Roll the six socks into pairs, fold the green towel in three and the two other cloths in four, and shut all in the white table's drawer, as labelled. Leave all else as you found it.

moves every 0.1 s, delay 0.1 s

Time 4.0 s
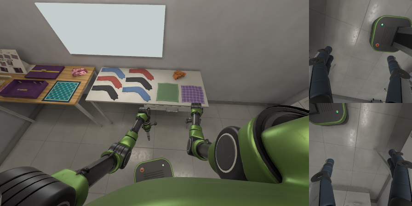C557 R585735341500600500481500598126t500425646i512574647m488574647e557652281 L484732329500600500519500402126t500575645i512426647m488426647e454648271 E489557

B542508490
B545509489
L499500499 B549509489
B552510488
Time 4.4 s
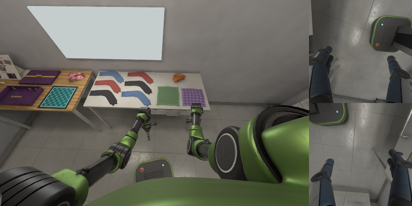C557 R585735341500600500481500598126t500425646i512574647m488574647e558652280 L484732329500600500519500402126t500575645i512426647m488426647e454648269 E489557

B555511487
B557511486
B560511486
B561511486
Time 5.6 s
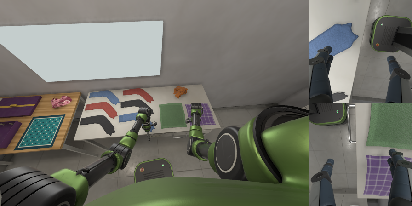C557 R585735340500600500481500598126t500425646i512574647m488574647e557652281 L484732329500600500519500402126t500575645i512426647m488426647e454648272 E489557

B560511486
B558511486
B555511487
B552510488
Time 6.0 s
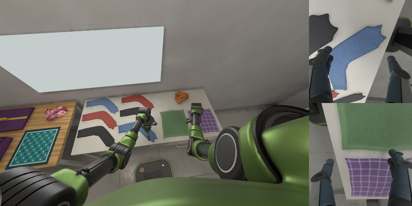C557 R585735340500600500481500598126t500425646i512574647m488574647e558652278 L484732328500600500519500402126t500575645i512426647m488426647e455648268 E489557

B549509488
B546508489
B543508490
B538508491
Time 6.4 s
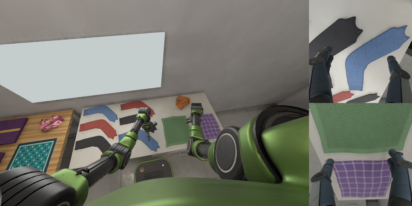C557 R585735340500600500481500598126t500425646i512574647m488574647e558652280 L485732328500600500519500402126t500575645i512426647m488426647e454649270 E489557

B534507492
B530506493
B525505494
B520504495
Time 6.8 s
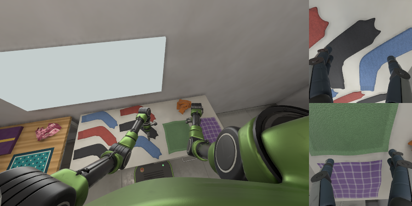C557 R585735340500600500481500598126t500425646i512574647m488574647e558652278 L485732328500600500519500402126t500575645i512426647m488426647e455649268 E489557

B515503496
B511502497
hold
hold
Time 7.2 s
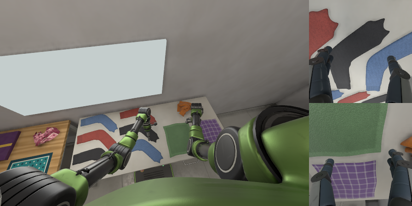C557 R585735340500600500481500598126t500425646i512574647m488574647e558652278 L484732328500600500519500402126t500575645i512426647m488426647e455649268 E489557

hold
hold
hold
hold
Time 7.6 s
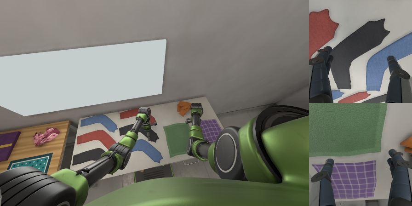C557 R585735340500600500481500598126t500425646i512574647m488574647e558652279 L484732329500600500519500402126t500575645i512426647m488426647e454649269 E489557

R494498501502504500500t500505500i500495500m500495500 L495498502502503501500t500495500i500505500m500505500
R489496502505508499500t500512500i500488500m500488500 L490497504504506502500t500488500i500512500m500512500
R483494503508513499500 L484494507506510503500t500488500i500512500m500512500
R478492505510516498500t500511499i500490499m500490499 L479493509508513503500t500489500i500511500m500511500
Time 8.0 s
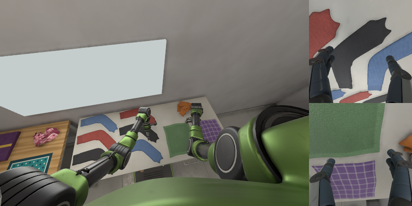C557 R583735340500600502485498599121t500430646i512568647m488568647e558652277 L483732329499600501516501401121t500570646i512432647m488432647e454649268 E489557

R475492506511518498500t500511499i500489499m500489499 L477491511509515503500t500489500i500511500m500511500
R473492507511519497500t500511500i500489500m500489500 L476492512509516503500t500489500i500511500m500511500
R472492508510520496500t500512500i500488500m500488500 L476491512509516503500t500489500i500511500m500511500
R472491508509520496500t500513500i500487500m500487500 L476491513509516502500t500489500i500511500m500511500
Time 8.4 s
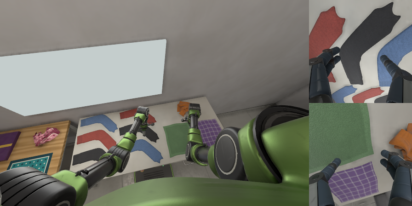C557 R575732344505599514507485599089t500446645i512553646m488553646e554654271 L475729334497599512498512401089t500554646i512447647m488447647e452650265 E489557

R472490508509520496500t500512500i500488500m500488500 L476490512508515502500t500489500i500511500m500511500
R471489508508521496500t500512500i500488500m500488500 L475490513508515502500t500489500i500511500m500511500
R470489507507521496500t500507500i500495500m500495500 L475489513507516501500t500498500i500502500m500502500
R470489508506521497500t500502500 L476490513507516501500t500489498i500508499m500508499
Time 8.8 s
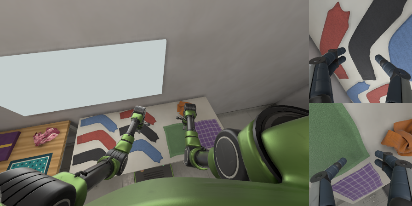C557 R566729347515597521529475593061t500461645i512539647m488539647e553655267 L468726339498598522480521404064t500541646i512460647m488460647e450651261 E489557

R470489508506521497500t500506500i500495500m500495500 L476489514506516501500t500498500i500501500m500501500
R469488508505522497500t500515497i500488498m500488498 L476489514505516501500t500489498i500509499m500509499
R468488508504522497500t500504500i500497500m500497500 L476488514504517500500t500500501i500502500m500502500
R468487508502522498500t500497500i500501500m500501500 L476488514504517500500t500492499i500506499m500506499
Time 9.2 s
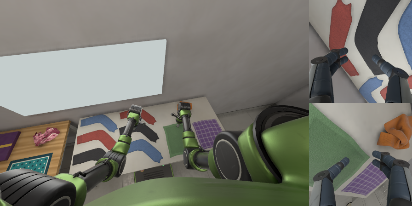C557 R556725350525594522549468581043t500470644i512531646m488531646e551655267 L460723344502596528462527411052t500534645i512465646m488465646e448652260 E489557

R468487508502522499500i500505501m500505501 L476487514503517500500t500503500i500499500m500499500
R468486508501522499500 L477487515502516500500t500503500
R468486507500522500500 L478487515501516500500
R468486508500522501500 L478487515500517501500
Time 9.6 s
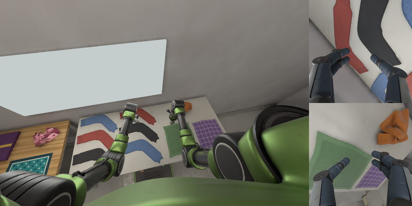C557 R546721353532593517567465566053t500465645i512535647m488535647e550654270 L452719349509595530446530421052t500535645i512466646m488466646e446652261 E489557

R468485508500522501500 L479486515500517501500
R467485507500522502500 L479485515499517502500
R467484507500522502500 L479485514499516502500
R467484506500522503500 L479485514499516502500
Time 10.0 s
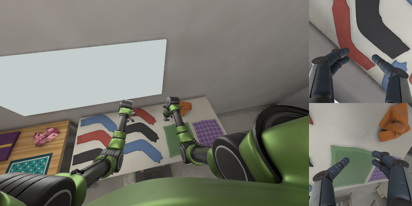C557 R535716356534594508582466547053t500464645i512535647m488535647e548653275 L445714354514595527432529433054t500536645i512465646m488465646e445650265 E489557

R468484507500522504500 L480485514499516502500
R467484507500522504500 L480485515498516502500
R468483507500521505500 L481484515498516503500
R468483507500521505500 L481484514498516504500
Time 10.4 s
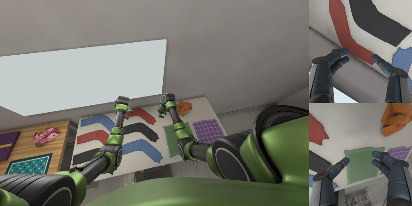C557 R526712358532595500591469527053t500464645i512535647m488535647e546652278 L440710359516596523421527445054t500536645i512465646m488465646e444649269 E489557

R468482506501521506500 L482483514499516505500
R468482506501521506500 L483483513498515505500
R468481505502520507500 L483483514498515505500
R469482504503520507500 L483483513498515506500
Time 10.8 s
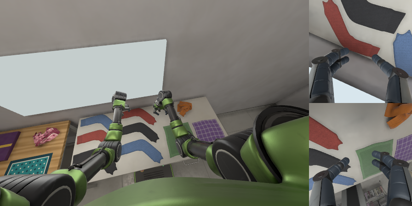C557 R515706360526596494597474504053t500464645i512535647m488535647e544651281 L434705363516597518411522460054t500536645i512465646m488465646e443647274 E489557

R469482504504520508500 L484483513498515506500
R469482504504520508500 L485483513499514507500
R469481504504520509500 L486483513499514508500
R470481504505519509500 L486484513499514508500
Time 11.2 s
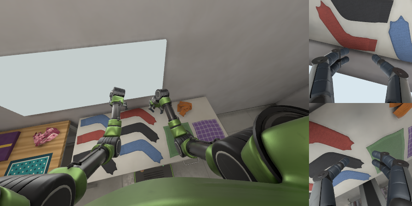C557 R504701362516598492597483481053t500464645i512535647m488535647e542651282 L428700368512598513404515475054t500536645i512465646m488465646e442645279 E489557

R470481504506519509500 L487484512499514509500
R471482503507518508500 L487483512499513509500
R476485502506516507500 L490486509500511507500
R482489500505512505500 L493489506500508506500
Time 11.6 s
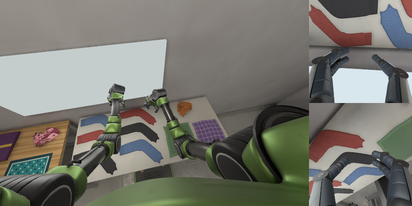C557 R494695364505600496591494459053t500464645i512535647m488535647e541651280 L423695372504599510401505491054t500536645i512465646m488465646e442643282 E489557

L496494503
hold
hold
R500499500
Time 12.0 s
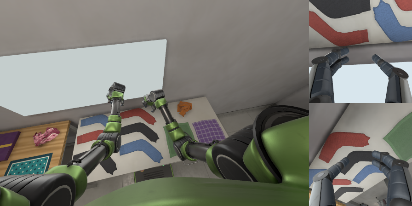C557 R489692364500600500586500449053t500464645i512535647m488535647e541652278 L421692375500600510400500498054t500536645i512465646m488465646e442642283 E489557

hold
hold
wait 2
R501499498 L501498497
hold
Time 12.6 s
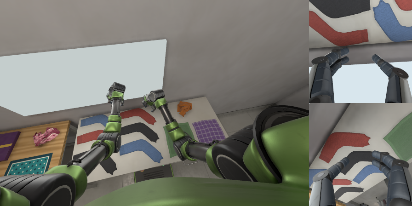C557 R489692364500600500586500450053t500464645i512535647m488535647e541652278 L421692374500600510400500498054t500536645i512465646m488465646e442642283 E489557

R501499498
hold
hold
R500501499 L500501499
R500505499e500505501 L500505499e500505502
